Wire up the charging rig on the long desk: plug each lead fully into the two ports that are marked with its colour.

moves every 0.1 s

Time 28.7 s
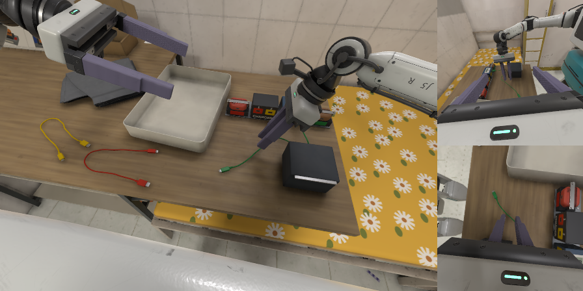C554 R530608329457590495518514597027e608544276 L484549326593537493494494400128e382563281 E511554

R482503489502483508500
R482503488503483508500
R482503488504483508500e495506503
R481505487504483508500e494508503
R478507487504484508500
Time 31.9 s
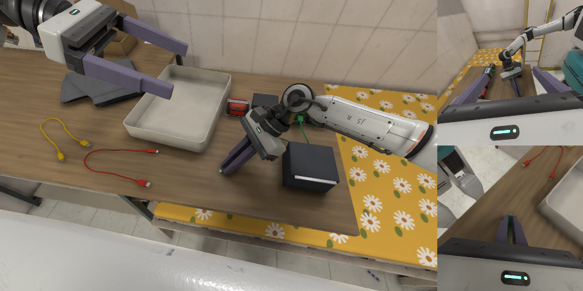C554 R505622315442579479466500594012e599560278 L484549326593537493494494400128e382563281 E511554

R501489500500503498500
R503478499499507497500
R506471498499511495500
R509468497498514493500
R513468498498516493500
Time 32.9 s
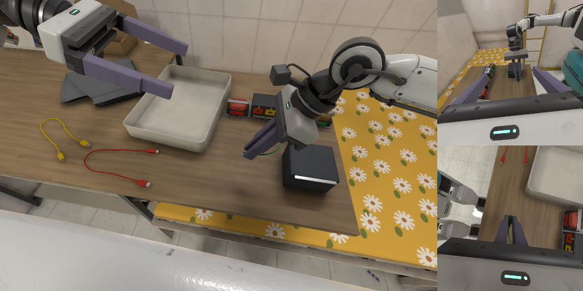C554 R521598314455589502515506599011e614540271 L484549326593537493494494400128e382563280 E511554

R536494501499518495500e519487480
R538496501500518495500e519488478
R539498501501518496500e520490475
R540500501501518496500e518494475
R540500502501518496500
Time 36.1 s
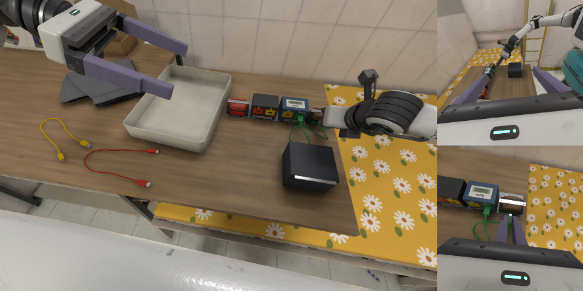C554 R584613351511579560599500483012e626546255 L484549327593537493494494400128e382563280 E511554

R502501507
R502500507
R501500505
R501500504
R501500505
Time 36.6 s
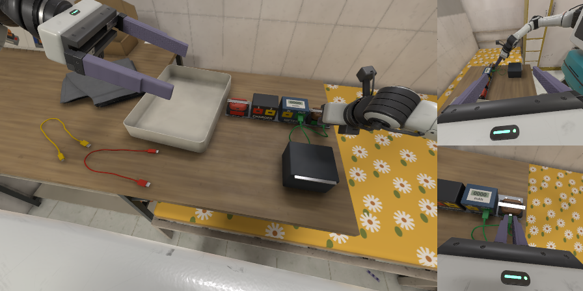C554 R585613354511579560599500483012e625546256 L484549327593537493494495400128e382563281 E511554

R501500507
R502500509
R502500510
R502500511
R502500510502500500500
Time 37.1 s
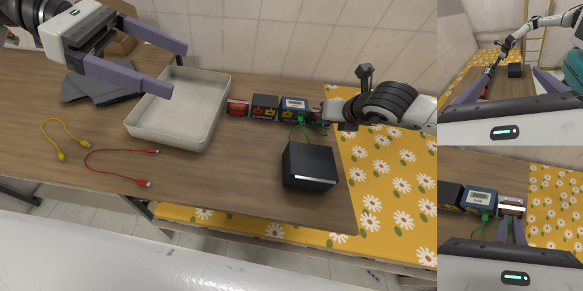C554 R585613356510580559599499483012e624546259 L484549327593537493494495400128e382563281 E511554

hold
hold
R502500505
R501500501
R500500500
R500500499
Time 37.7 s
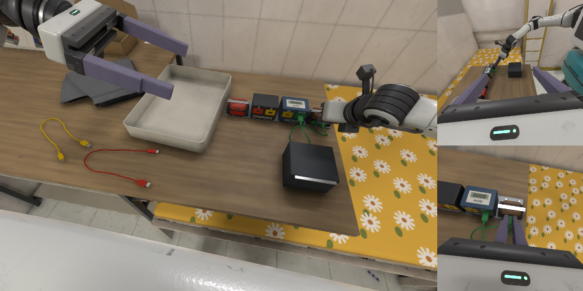C554 R585613356510579560599500483011e624546257 L484549326593537493494494400128e382563280 E511554

hold
hold
R500500499500500500516
hold
hold
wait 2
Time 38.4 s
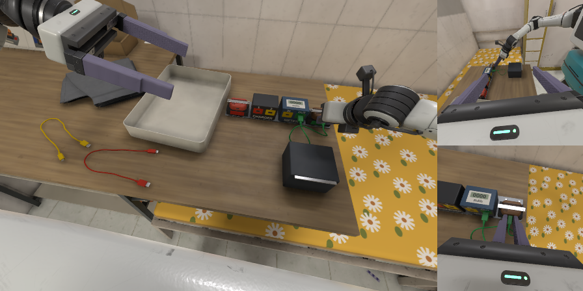C554 R585613355510579561599500483027e624547257 L484549326593537493494494400128e382563280 E511554

hold
hold
hold
R499491494 L498500513501493497460
R498483487 L495500525503486494460
R501476484e508487489 L492499529504484493460
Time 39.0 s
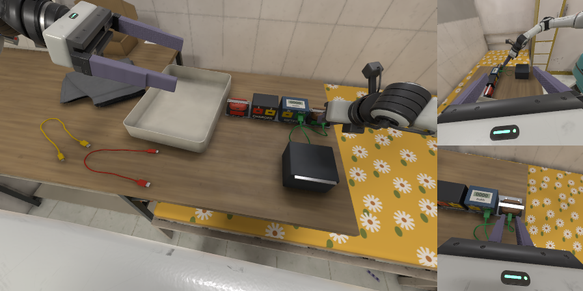C554 R585608352510579561599500483027e626545255 L482549333595532506508497400128e380564277 E511554

R507472484e509486486 L490498529504484493500
R515472482500501500500e512485479 L488498528504484493460
R522475479501501500500 L485498527505484494460
R525480473 L483496525506484495460
R525486468501500500500 L482495524506485495470
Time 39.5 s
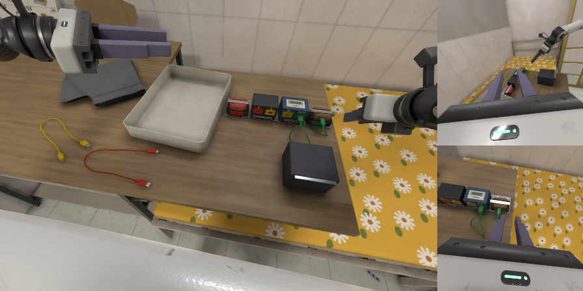C554 R595595339511578562598500483027e633538241 L474547348591519537537504407029e375565267 E511554

R523491465501501500500 L481495522506486496500
R522493465 L480494520507486496500
R521494467 L479493518508486497500
R519495470501500500500 L479491516508487497500
R512497482 L479490514508488497500
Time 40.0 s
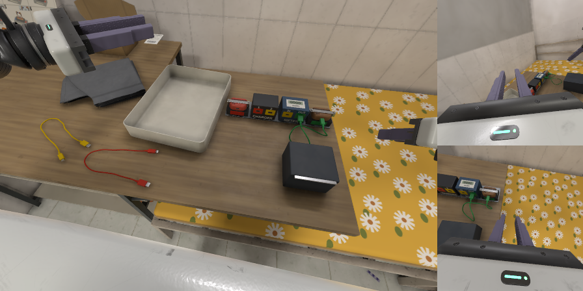C554 R606591322512576564598500482027e637536216 L463543359579506561560513421028e372566258 E511554

R504499494 L481490511508489498500
L488494507505493499500
hold
L500499500
hold
hold
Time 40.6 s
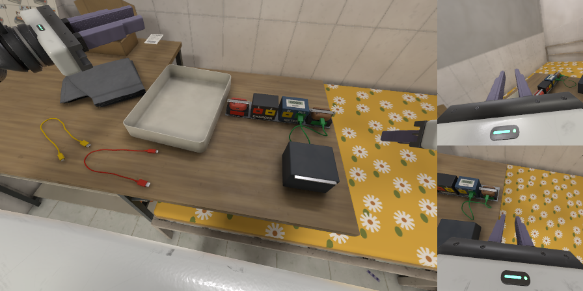C554 R607591321511576563598500482027e637536214 L458541361574501567566517427028e372566255 E511554

L499500501501500500500
L498498502504499502500
L495496505507497505500
L493494507511495507500
L490493510515494509500
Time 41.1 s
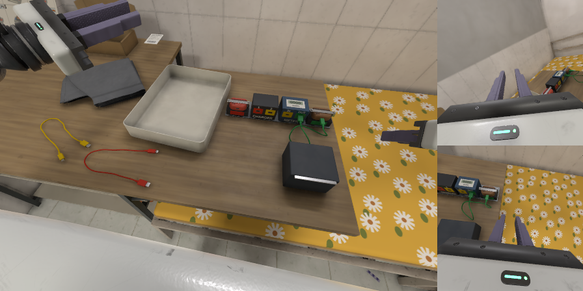C554 R607591321512576563598500482027e637536214 L456539363570498571568532434028e372567255 E511554

L487490511518493512500e500500500
L485487512522491515500e498496499
L484483511525490518500
L484480510528489521500
L483476508531487523500
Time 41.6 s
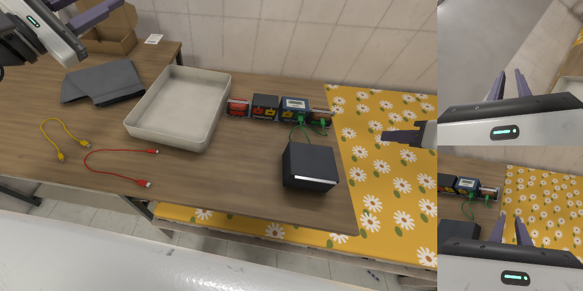C554 R607591321512576563598500482027e637536214 L447530369559484579558577472028e372566255 E511554

L483473505534486525500
L485470501536485528500
L488469496539483531500
L492467490541482532500
L497468484543481534500
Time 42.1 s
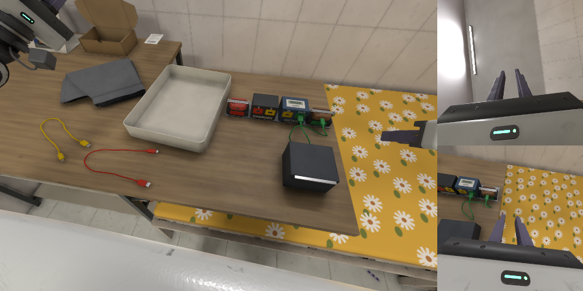C554 R607591321512577563598500482027e637536214 L441513367551458575502588548028e371566254 E511554

L503469477545481535500
L509473471546480536500
L516479466548480537500e499497500
L522487462550480537500e498495500
L526497459552481536500
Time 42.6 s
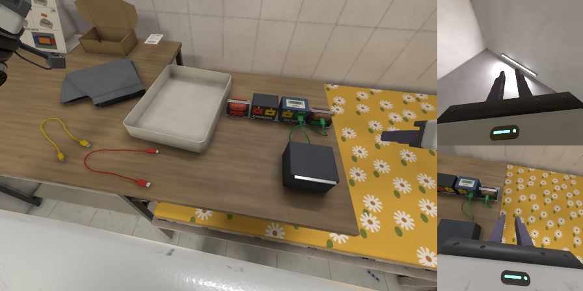C554 R607591321512576563598500482027e637536214 L449502349565441548439498580028e371565254 E511554

L529507456553483536500
L531518456554485535500
L531529458554488534500e498496500
L529540461554491532500e498495500
L525550463554494531500e498496499
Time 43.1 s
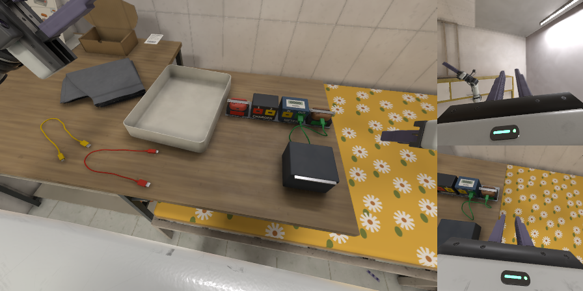C554 R607591321512576563598500482027e637536214 L465517326591461513460409510028e371564254 E511554

L519558467553498530500
L512563472550502529500
L505566477547505528500
L497568481545508527500
L489567485541511526500
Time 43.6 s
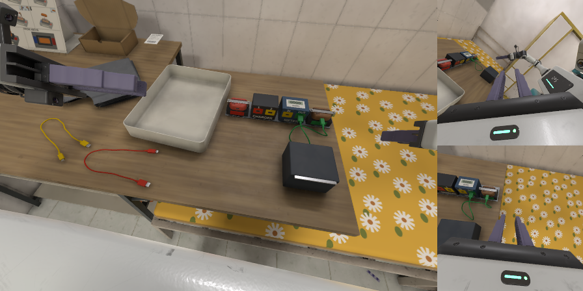C554 R607591321511576563598500482027e637536214 L469552313599513492504430429028e370564253 E511554

L483565489537514525500
L477560492533516524500
L473555494528516522500
L470549496524516520500e499498500
L469542497521516519500e500500501
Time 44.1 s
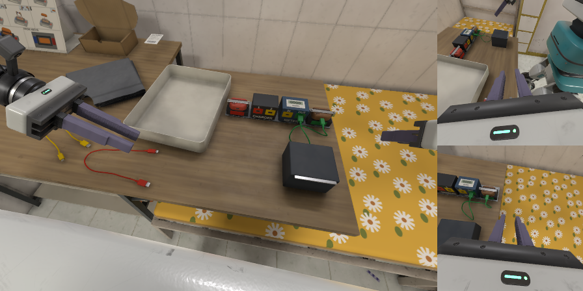C554 R607591321511577563598500482027e637536214 L455582309580557485497479402028e370563253 E511554

L469536499517515518500e500499502
L470530499514514516500e499497501
L473524499511513513500e499496501
L476519499508511511500e499497501
L480515499506509509500e500499501
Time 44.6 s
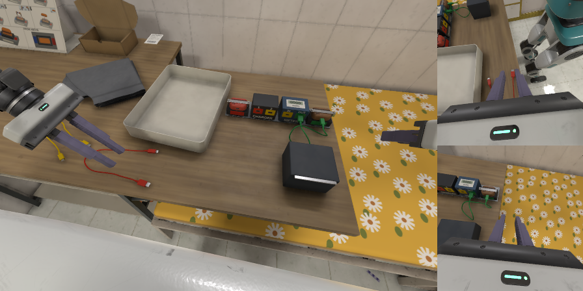C554 R607591321512576563598500482027e637536214 L440597308559579484476498403028e370562253 E511554

L485511499504506507500
L490507500503504505500
L495503500
hold
hold
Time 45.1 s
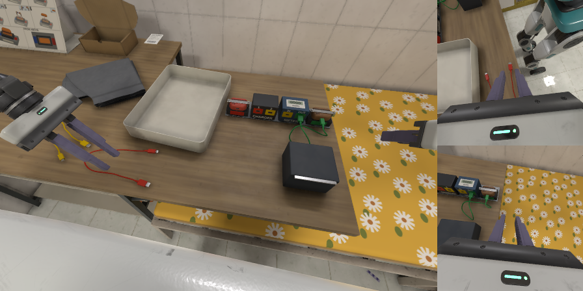C554 R607591321512576563598500482027e637536214 L436599308554583484471500404028e369562253 E511554

L507511498500500502500
L513522496
L513527496501500502500
L511528496501500502500
L510523497
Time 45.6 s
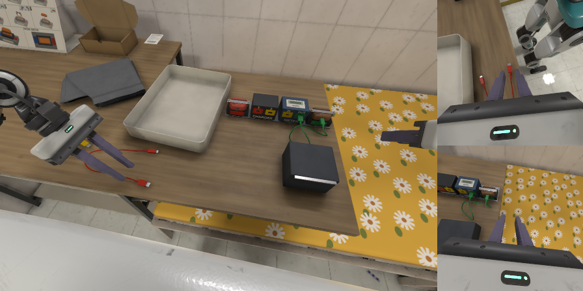C554 R607591321512577563598500482027e637536214 L442612306550585484470500404028e371565253 E511554

L508516498
L504509499
hold
hold
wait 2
L504506499
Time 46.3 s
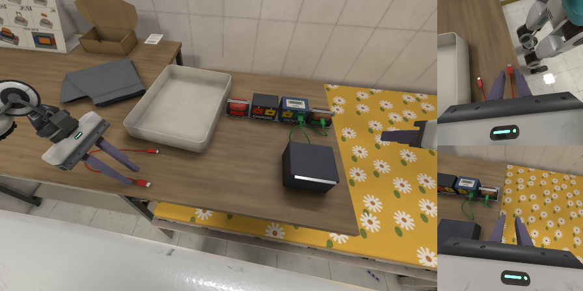C554 R607591321512576563598500482027e637536214 L444615306550585484471500404028e371567252 E511554

L507512498
L507513498
L506510498
L505508498
L504507499
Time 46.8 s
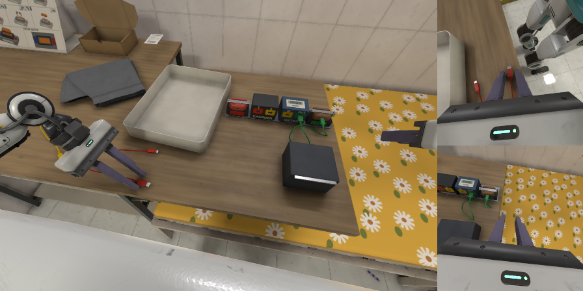C554 R607591321512577563598500482027e637536214 L447621305550585484470500404028e373569252 E511554

L503504499
hold
L500500500
L500500501500500500472
hold
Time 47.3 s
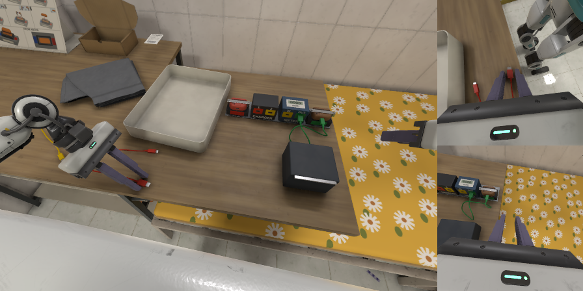C554 R607591321512576563598500482027e637536214 L448622305550585484470500404028e373570252 E511554

L500500500
hold
hold
hold
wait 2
L502491500500497501500
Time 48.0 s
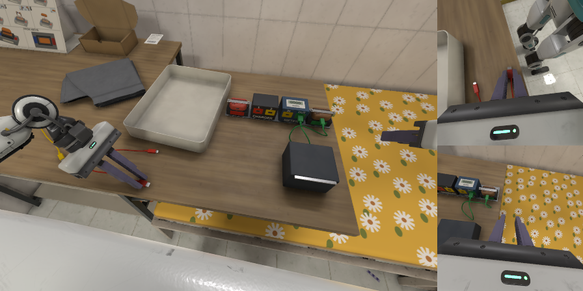C554 R607591321512577563598500482027e637536214 L448621305550585484471500404016e373570252 E511554

L505482499499493503500e498496501
L511481498499488504500
L518484498499484505500
L528488496499483505500
L537491494500484504500
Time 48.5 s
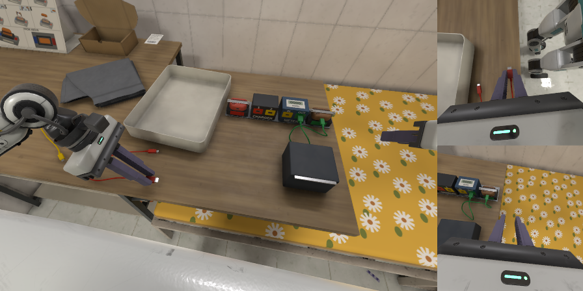C554 R607591321512577563598500482027e637536214 L458613303545589496497497400016e373569255 E511554

L544493491500484503500
L547494489499485503500e533533531
L549495488499486502500e543537533
L550496488500487502500e546528537
L549496488500487502500e548518540
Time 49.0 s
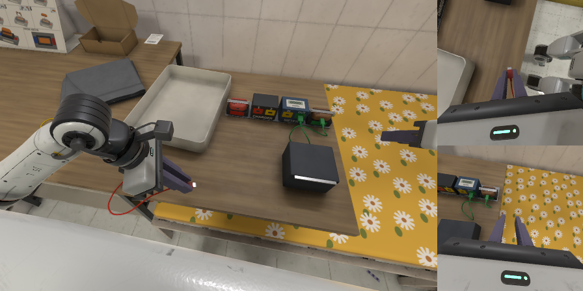C554 R607591321512577563598500482027e637536214 L485610297539592507523497403016e392584273 E511554

L549496488500488501500e550509542
L550497487500488501500e551500542
L550497487500488501500e554492541
L550497488500488500500e557486538
L550497491500487500500e559482534
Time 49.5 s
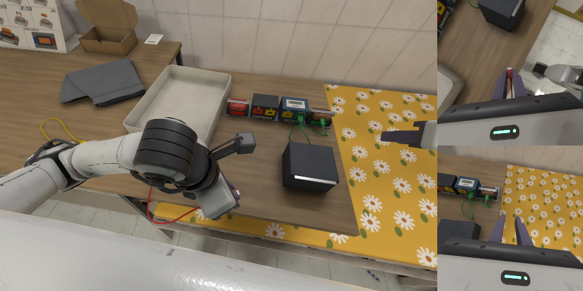C554 R607591321512577563598500482027e637536214 L512608291534592517545500411016e423583296 E511554

L550497496500486500500e560475529
L549496502501484500500e558469524
L544496510501483500500e549465519
L538495518501483499500e539463514
L528495528502482499500e525465512
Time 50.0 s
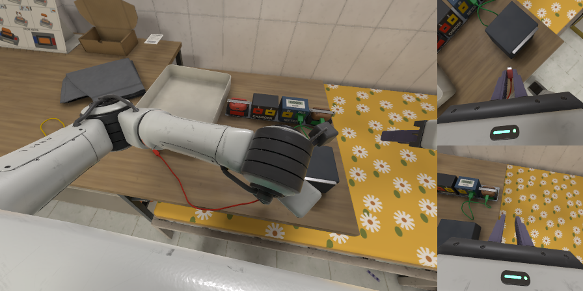C554 R607591321512576563598500482027e637536214 L536606296526592529570503429016e452566309 E511554

L519495536502482498500e516474507
L509496544502483498500
L501496549503484498500
L494496550503486498500
L491496549503488498500
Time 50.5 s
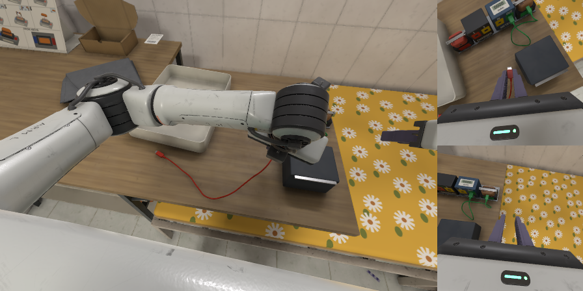C554 R607591321512576563598500482027e637536214 L538604319518590539587503451016e455558311 E511554

L490498547503488498500
L490499546503488498500
L491500544503489498500
L492502542504489498500
L493506540504490497500
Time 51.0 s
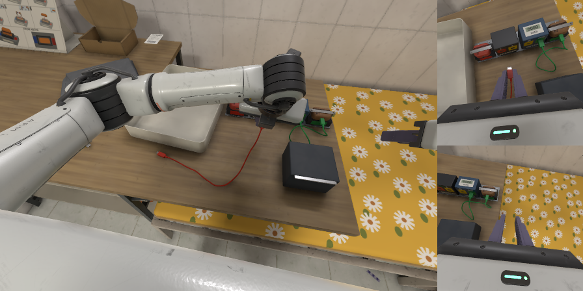C554 R607591321512576563598500482027e637536214 L533604346511587548596502474016e451556312 E511554

L495510535503491498500
L497517526502493498500
L501522517502496499500
L502518513
L503509512501499499500
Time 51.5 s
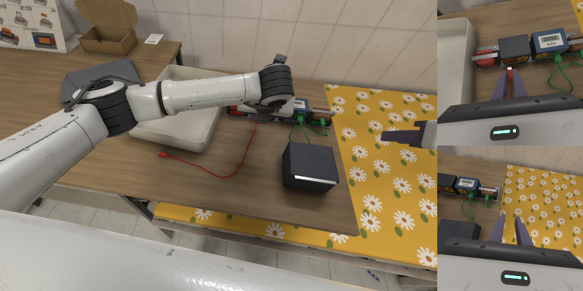C554 R607591321512577563598500482027e637536214 L532613358509585552598501483016e452559311 E511554

L502504507
hold
L500500500
hold
hold
L501499504
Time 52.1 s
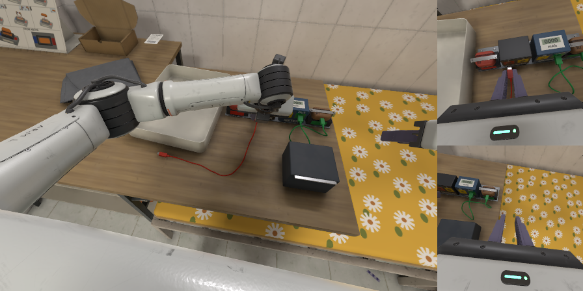C554 R607591321512576563598500482027e637536214 L533614359509585552599500483016e452559311 E511554

L502498507
L502498506
L501499505
L501499505
L501500505
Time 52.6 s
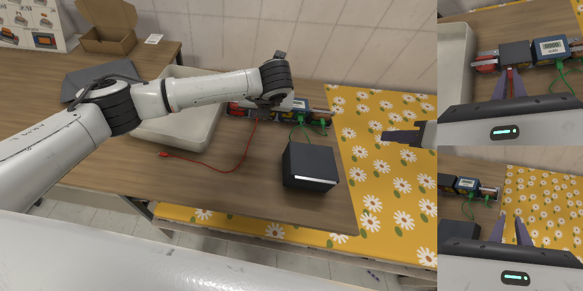C554 R607591321512576563598500482027e637536214 L533613362509585551599500483016e454558311 E511554

L501500507
L502500509
L502500511
L502500512
L501500510
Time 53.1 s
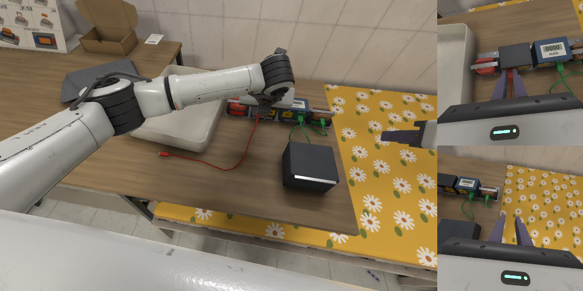C554 R607591321512576564598500482027e637536214 L534613365508586550599500483016e456558312 E511554

hold
hold
L500499505
L500499502
L500499500
L500499498
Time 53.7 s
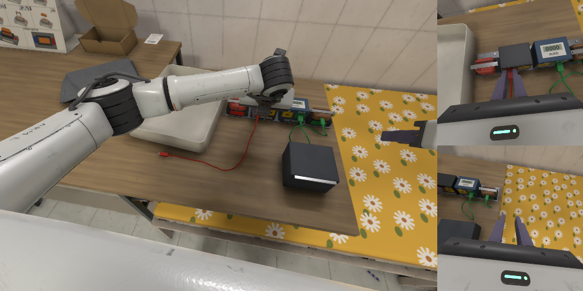C554 R607591321511577563598500482027e637536214 L534613364509586551599500483016e455558311 E511554

hold
hold
L500499498500500500512
hold
hold
hold
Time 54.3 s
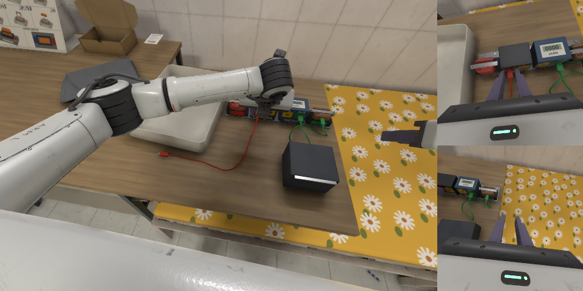C554 R607591321512576563598500482027e637536214 L534613364509585552599500483028e454558311 E511554

hold
hold
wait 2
R480501500497494499500 L496489495499501501500
R460502501495488498500 L492479489499503501500
R452501502495486498500 L482476488498509502500
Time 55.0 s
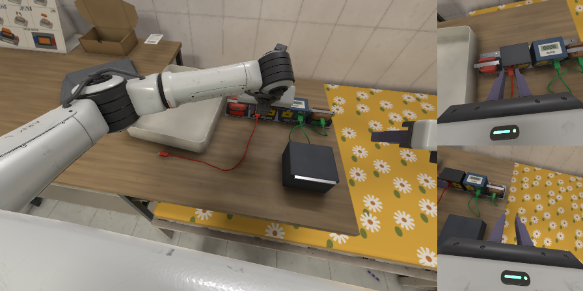C554 R598592321507579561600498491027e637536219 L532608361510585551598500481028e452556312 E511554

R452502501495486499500 L471478490496514504500
R452502501496485499500e497498530 L464482496494517505500
R452502501496485499500e495498532 L460487502494518505500
R451502502496485500500e492499535 L456491509495518504500
R451503502496484500500e491501534 L453495515495518503500
